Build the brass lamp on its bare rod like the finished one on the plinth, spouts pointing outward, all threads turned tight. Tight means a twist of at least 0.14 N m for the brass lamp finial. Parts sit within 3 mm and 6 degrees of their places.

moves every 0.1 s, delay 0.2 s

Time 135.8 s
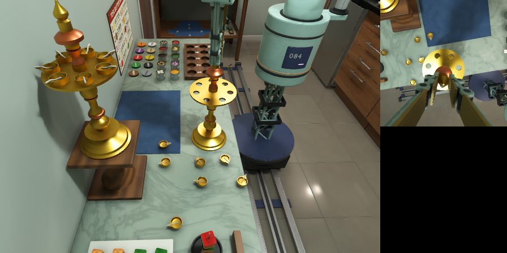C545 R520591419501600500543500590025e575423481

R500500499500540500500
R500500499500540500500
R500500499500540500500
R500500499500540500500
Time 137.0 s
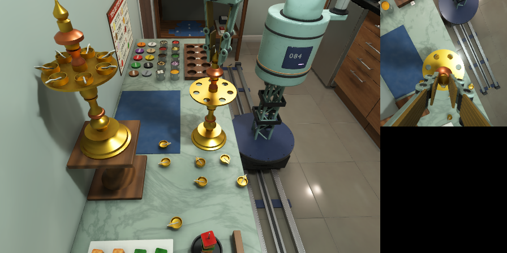C545 R520591419500600500580500440025e575422481

R498499499500540500500
R498499499500540500500
R498499499500540500500
R499499499500540501500
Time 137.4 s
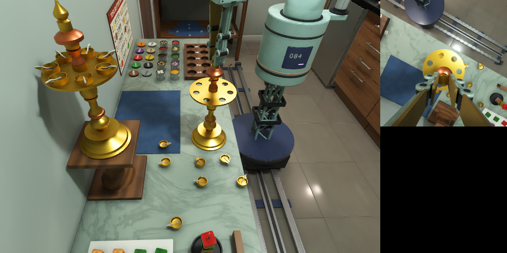C545 R520591419501600500523500403025e575422481

R498499499500540501500
R498499500500541501500
R498499500500541500500
R498499500500540500500
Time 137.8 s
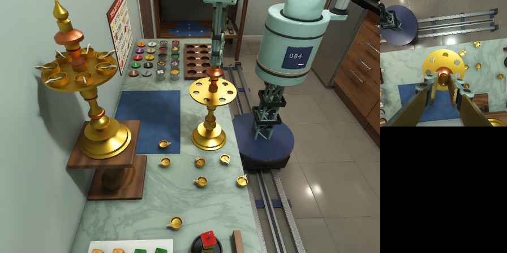C545 R520591419500600500462500407025e575422480

R498499500500540500500
R499499500500540501500
R499499500500540501500
R499499500500540500500
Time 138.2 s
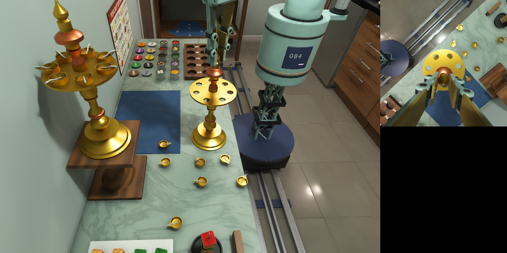C545 R520592419500600500420500440025e575423480

R499499500500540500500
R499499500500540500500
R499499500500540500500
R499499501500540500510
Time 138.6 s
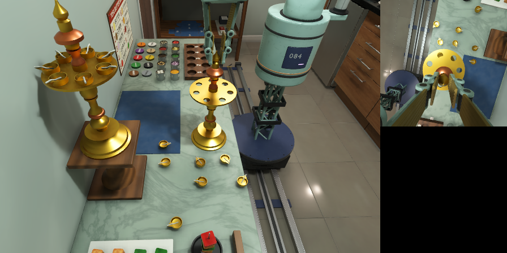C545 R520592419500600500400500505025e575423480

R499499500500530500500
R500499500500516500500
R500499500500506500500
hold
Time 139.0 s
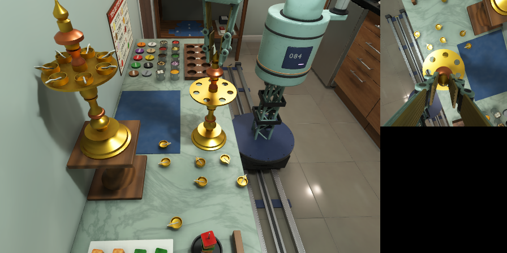C545 R520591419500600500412500547035e575423481

hold
hold
hold
R500500500500483500500
R500500500500466500500
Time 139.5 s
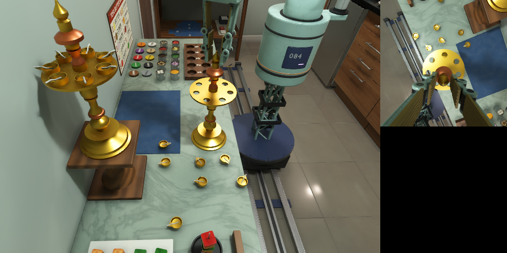C545 R520591419500600500412500548035e575423481

R500500500500460500500
R500500500500460500500
R500500500500459500500
R500500500500459500500
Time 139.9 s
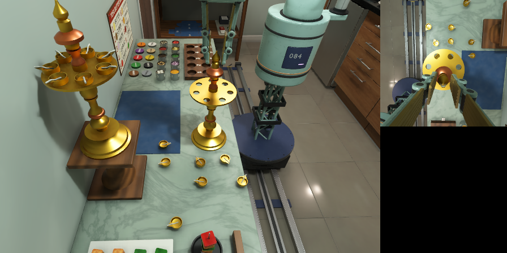C545 R520591419500600500400500502035e575423481

R500500500500460500500
R500500500500460500500
R500500500500460500500
R500500500500460500500
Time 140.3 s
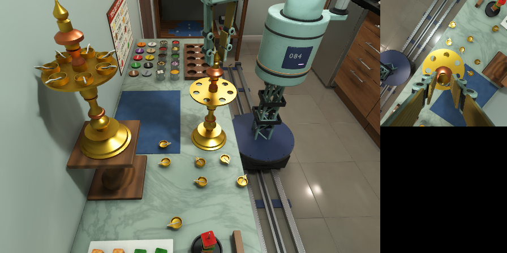C545 R520591419500600500422500437035e575423480

R500500500500460500500
R500500500500460500500
R500500500500460500500
R500500500500460500500
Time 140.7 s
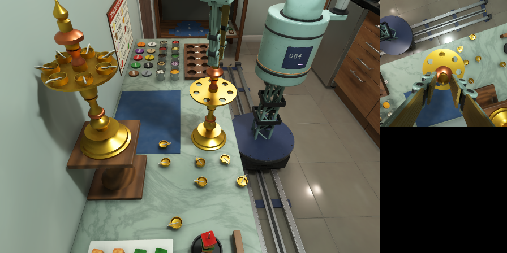C545 R520591419500600500472500404035e575422481

R500500500500460500500
R500500500500460500500
R500500500500460500500
R500500500500460500500
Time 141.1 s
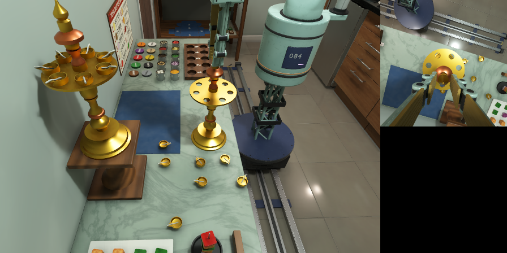C545 R520591419500600500533500406035e575422481

R500500500500460500500
R500500500500460500500
R500500500500459500500
R500500500500459500500
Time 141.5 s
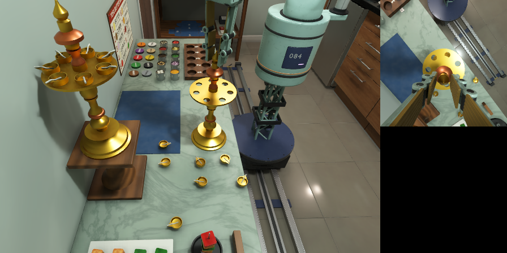C545 R520591419500600500582500442035e575422481

R500500500500460500500
R500500500500460500500
R500500500500460500500
R500500500500460500500
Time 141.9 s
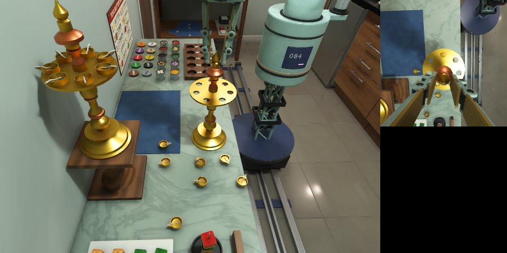C545 R520591419500600500600500501035e575422481

R500500500500460500500
R500500500500460500500
R500500500500460500500
R500500500500460500500
